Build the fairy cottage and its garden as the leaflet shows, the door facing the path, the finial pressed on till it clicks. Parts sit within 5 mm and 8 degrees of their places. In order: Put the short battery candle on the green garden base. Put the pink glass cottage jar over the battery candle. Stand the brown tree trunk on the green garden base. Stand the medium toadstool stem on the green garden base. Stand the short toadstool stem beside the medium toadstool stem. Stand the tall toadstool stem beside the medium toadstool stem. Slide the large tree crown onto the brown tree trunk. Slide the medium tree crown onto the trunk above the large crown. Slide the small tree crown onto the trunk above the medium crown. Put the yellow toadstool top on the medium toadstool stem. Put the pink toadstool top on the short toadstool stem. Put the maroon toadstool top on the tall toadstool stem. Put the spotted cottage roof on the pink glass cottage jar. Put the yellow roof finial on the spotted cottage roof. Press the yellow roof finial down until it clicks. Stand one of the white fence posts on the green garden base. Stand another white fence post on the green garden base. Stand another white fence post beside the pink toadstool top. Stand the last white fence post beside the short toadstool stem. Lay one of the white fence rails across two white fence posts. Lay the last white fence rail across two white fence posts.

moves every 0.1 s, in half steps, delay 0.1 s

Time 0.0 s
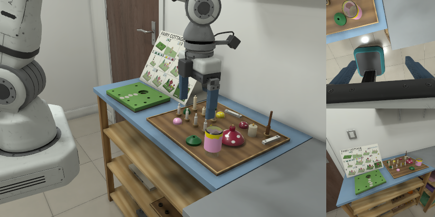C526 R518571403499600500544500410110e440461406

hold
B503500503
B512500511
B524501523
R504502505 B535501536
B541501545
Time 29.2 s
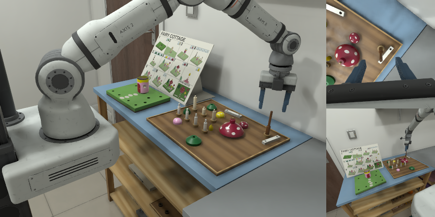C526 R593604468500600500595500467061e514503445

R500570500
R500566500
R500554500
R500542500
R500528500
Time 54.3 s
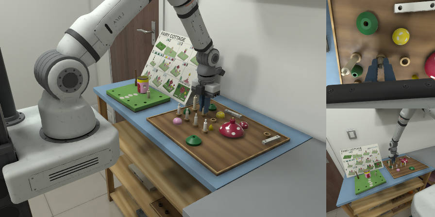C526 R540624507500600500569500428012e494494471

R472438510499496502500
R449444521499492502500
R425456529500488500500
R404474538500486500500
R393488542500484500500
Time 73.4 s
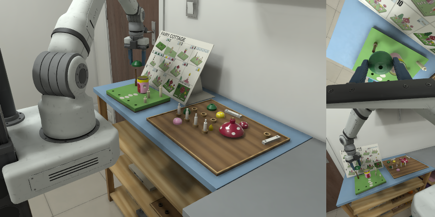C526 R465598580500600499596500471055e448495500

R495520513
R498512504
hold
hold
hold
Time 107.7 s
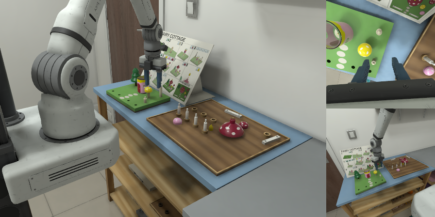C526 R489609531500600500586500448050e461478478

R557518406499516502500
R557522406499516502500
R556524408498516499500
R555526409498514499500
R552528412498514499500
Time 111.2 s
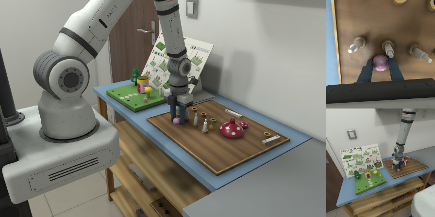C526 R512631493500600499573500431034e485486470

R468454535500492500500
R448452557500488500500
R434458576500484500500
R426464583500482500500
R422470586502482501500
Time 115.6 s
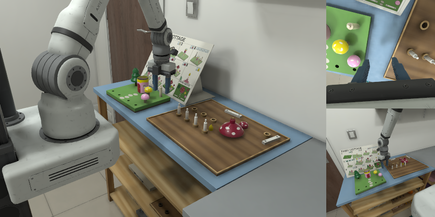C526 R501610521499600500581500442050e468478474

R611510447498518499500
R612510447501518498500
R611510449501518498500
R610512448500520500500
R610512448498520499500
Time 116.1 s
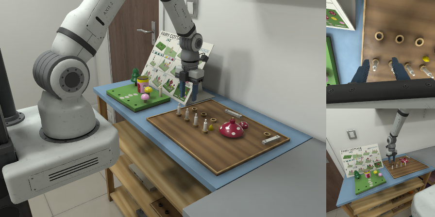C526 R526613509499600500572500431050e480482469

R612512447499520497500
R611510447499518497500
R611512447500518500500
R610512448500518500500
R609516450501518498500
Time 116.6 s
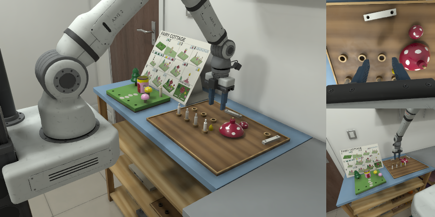C526 R556616495499600500558500419050e499493461

R601520453499518497500
R584522460498516499500
R562522471500512500500
R538520483501506498500
R518518491
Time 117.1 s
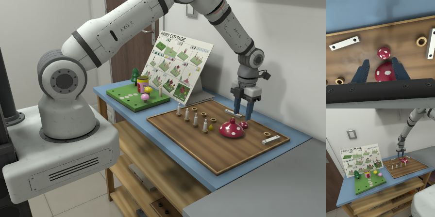C526 R575621487499600500549500413050e509502457

R509512496
hold
hold
R497498501
hold
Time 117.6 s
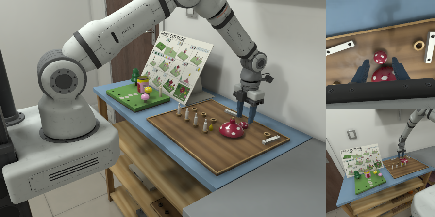C526 R576623486500600500549500413050e511505457

R500506500
R500518500
R500530500
R500532500
R500528500
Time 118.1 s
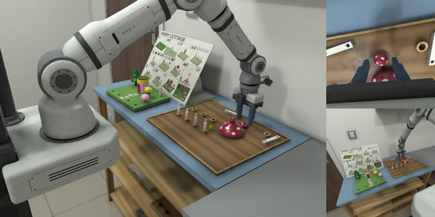C526 R576627486500600500549500413050e512507457

R500520500
R500514500
hold
hold
hold
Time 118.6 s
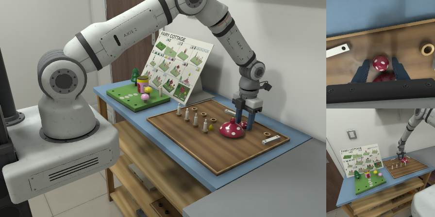C526 R576631486500600500549500413050e513510458

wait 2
R498500499500502500460
R498500499500502500460
R500500500500500500460
R500498500500500500460
hold
R500498500500500500500
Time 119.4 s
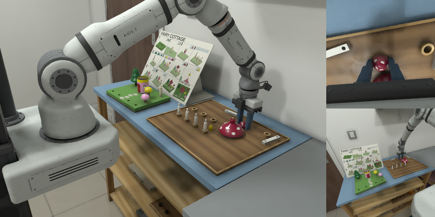C526 R576631486500600500548500412035e513510458

R500500500
hold
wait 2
R494484504500498500500
R483468511500496500500
R459454533500492500500
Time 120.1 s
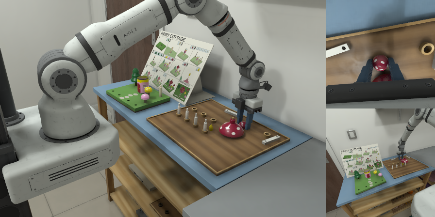C526 R576630486500600500548500412035e513509458

R433456551500488500500
R414460566500486500500
R408468570500484500500
R404472572499482502500
R404476572499482502500
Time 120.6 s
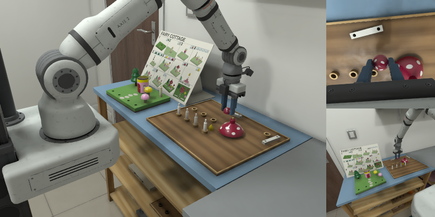C526 R560620498501600500557499418035e501497464

R404476574499482502500
R404478572502484501500
R404478572502482501500
R404478572502482501500
R405478575499482502500
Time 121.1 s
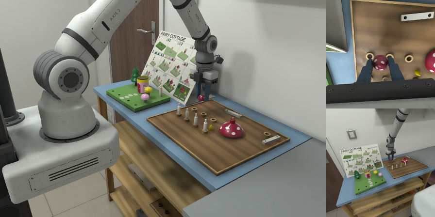C526 R536615517500600500569500427035e487490473

R405478575499484502500
R404480574500484500500
R404480572502482501500
R405484571502482501500
R411488569499484502500
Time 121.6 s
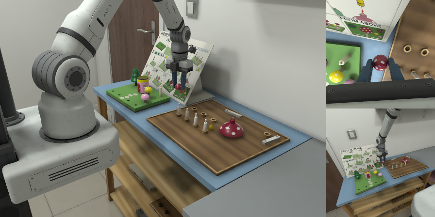C526 R512609535501600500579499439035e473486481

R425496558500486500500
R443502545500490500500
R464510526502494501500
R481514515
R493510505
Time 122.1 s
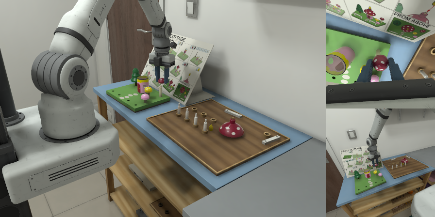C526 R495609548500600499585499447035e464487487

hold
hold
R500500500500498500500
R500500500
R500502500501500498500
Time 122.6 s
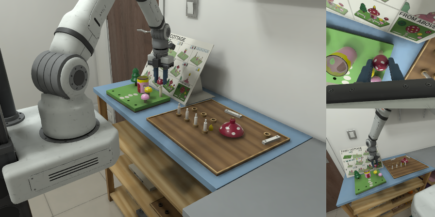C526 R494610549500600500586500448035e464488488

R499506497505500496500
R499510497506500496500
R499514497
R502514501
R500516500
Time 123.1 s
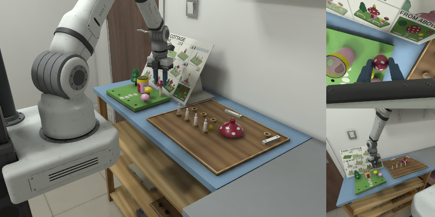C526 R494612549502600503586500448035e464488488

R500510500
hold
R500500500
hold
hold
R500500500500500500515
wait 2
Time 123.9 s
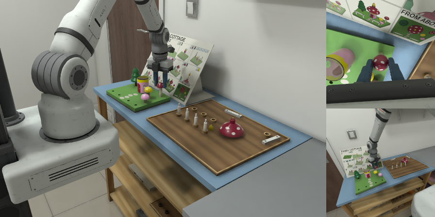C526 R494614549502600503586500448036e464489489

hold
hold
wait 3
R500484500
R502468496
R513458484500504500500
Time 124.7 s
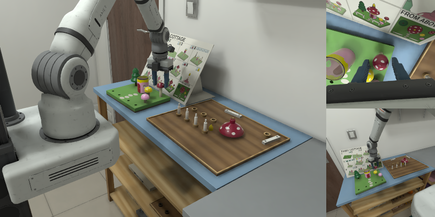C526 R494613549502600503586500448050e464488489

R529460465500508500500
R552468443498512499500
R567476426498516499500
R574486417499518502500
R577490416499518502500
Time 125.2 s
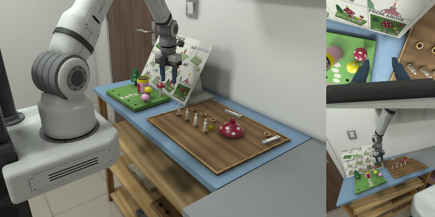C526 R505605537502600502580499440050e467482480

R578496414497518501500
R578496414498518499500
R576498413500518500500
R576498413499518502500
R577498416497518501500
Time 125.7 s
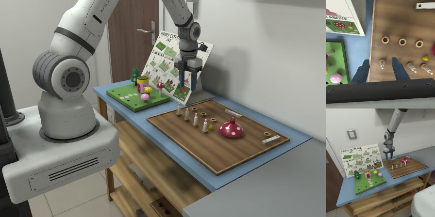C526 R524603515501600502570500429050e476479469

R577498416497518501500
R578498414498518499500
R578498414498518499500
R576502413498518499500
R575506415499520502500
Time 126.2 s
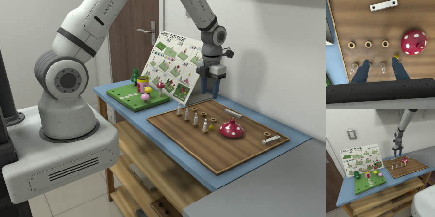C526 R544603494501600500558500419050e486480458

R573512418499518502500
R568520425500516500500
R552526441498512499500
R536528460498508499500
R517526480498504499500
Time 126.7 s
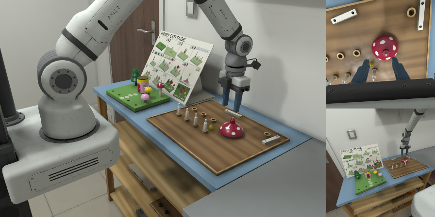C526 R560608476500600500546500411050e496485450

R509522491
R502512496
hold
R500500500
hold
hold
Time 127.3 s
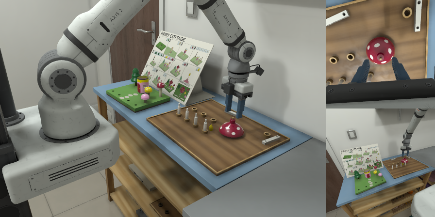C526 R562611474500600500545499411050e500488449

R500514500500500500484
R500526500
R500534500
R500532500
R498526499
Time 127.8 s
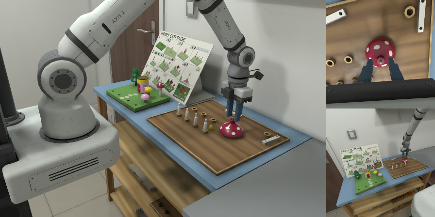C526 R562616474500600499546500411034e502490450

R498518499
R500510500
hold
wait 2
R500498500500500500466
hold
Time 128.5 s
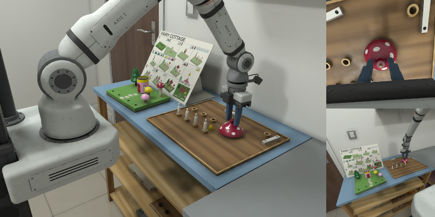C526 R562620474500600500546499411034e503492451

hold
hold
hold
hold
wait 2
R496484503
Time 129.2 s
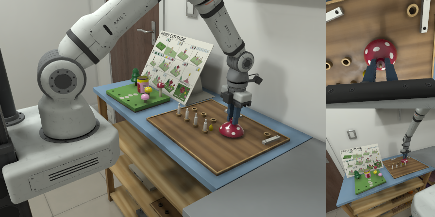C526 R562620474500600499545499411018e503492451

R492466507
R477450522500496500500
R460446538500490500500
R441450558500486500500
R430456570500484500500
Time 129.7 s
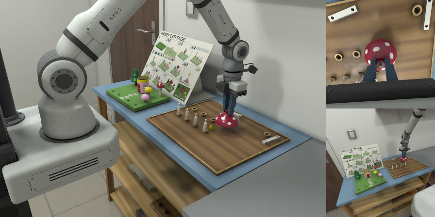C526 R556610479501600500549499413018e498487452

R422464577501482503500
R420470578501480503500
R419474580502480501500
R419476580500482500500
R419478580500482500500
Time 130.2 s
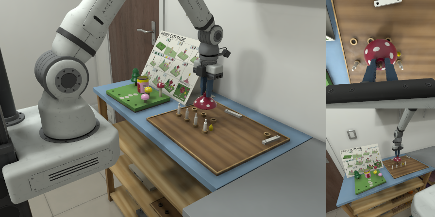C526 R535602501500600500564499423018e482478460

R419478580500482500500
R419478580502480501500
R419478580502480501500
R419478580501480503500
R418478581499482502500
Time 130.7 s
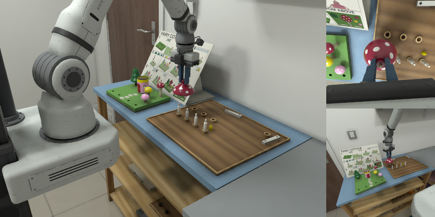C526 R517597519501600500574499433018e472475466

R420478582500482500500
R420480581502480501500
R420480578502480501500
R419480580502482501500
R418480581500482500500
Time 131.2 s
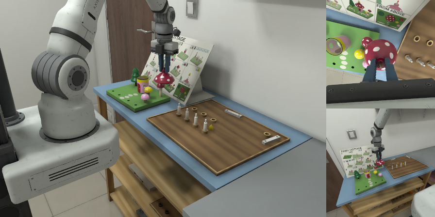C526 R496592539500600500584500446018e462475474

R419484580499480502500
R422492577502480501500
R427500573502482501500
R440510559502486501500
R458518542500492500500
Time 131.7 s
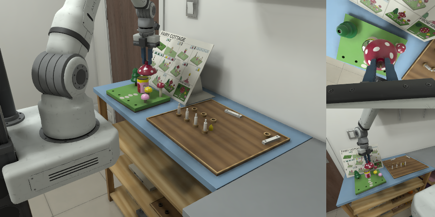C526 R477590558500600500592500461018e453479483

R477524522502496501500
R491522509
R496512503500498500500
hold
R500500500500500500500
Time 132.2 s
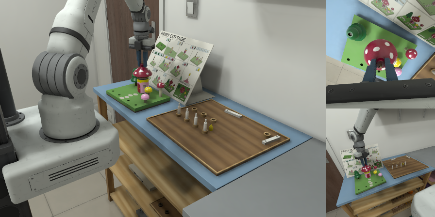C526 R473594562500600500593500464018e451483488

hold
hold
R500506500
R500514500
R500518500
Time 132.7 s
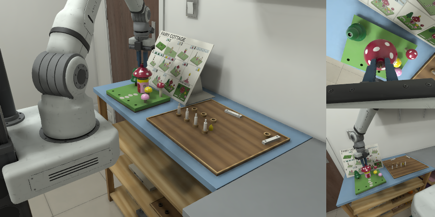C526 R473595562500600500593500464018e451483489

R500514500
R500510500
R500510500
hold
hold
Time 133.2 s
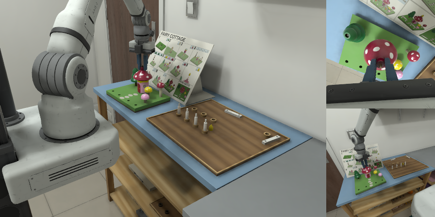C526 R473599562500600500593500464018e452485490

hold
R500502500500500500516
hold
hold
hold
hold
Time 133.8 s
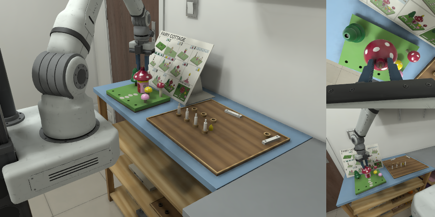C526 R473599563500600500593500464034e452485490

hold
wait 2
R500482500
R502464496
R509452487500502500500
R524456472500506500500
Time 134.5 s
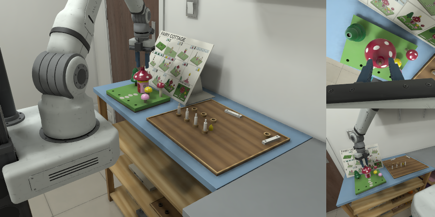C526 R473594562500600500593500463034e451484489

R543470450500512500500
R560488432500516500500
R569504418500518500500
R574516412500518500500
R575524410498518499500
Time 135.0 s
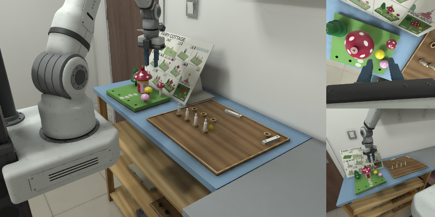C526 R486590547500600501588500453034e455477479

R575526410498520499500
R574528412498520499500
R574530412500520500500
R574530412500518500500
R574530412500518500500
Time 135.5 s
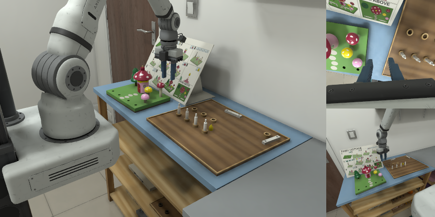C526 R505597525500600500579501439034e465475471

R573528414498520499500
R574528412498520499500
R574530412498520499500
R574532412500518500500
R573534414500518500500
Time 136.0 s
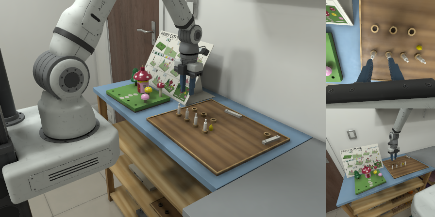C526 R523605503499600500568501426034e476476463

R572536416498518499500
R569542418498518499500
R563546425498518499500
R548546441499514497500
R532542460499508497500
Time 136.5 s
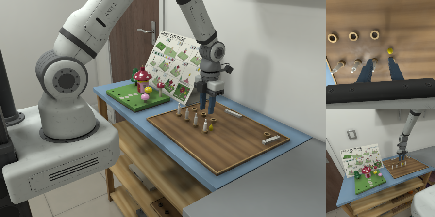C526 R540615483499600500555501417034e490482456

R516532481
R507524490500502500500
R504514497
hold
hold
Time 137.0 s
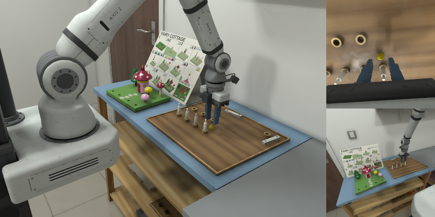C526 R543622479500600500553500415034e496487455

hold
hold
R499514502500500500496
R499528502
R500536500
R500534500
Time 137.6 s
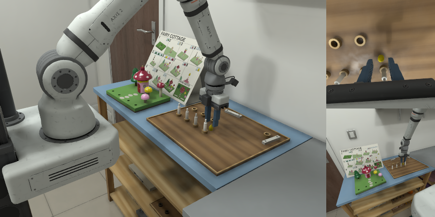C526 R543625480500600500553500415030e497488456

R500526500
R498520499
hold
hold
hold
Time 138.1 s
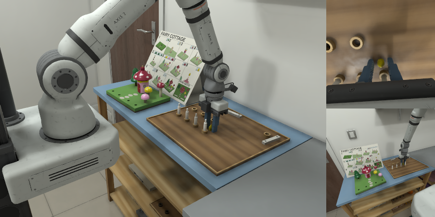C526 R543631479500600500553500415030e501492457

hold
R500500500500500500470
hold
hold
hold
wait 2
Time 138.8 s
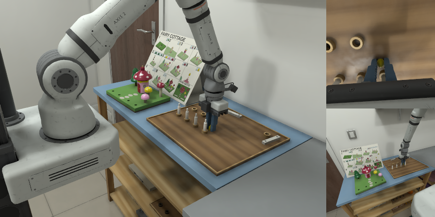C526 R543631479500600500553500415015e500492457

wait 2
R499482502
R495464504
R487442516500496500500
R475434527500492500500
R460430547500490500500
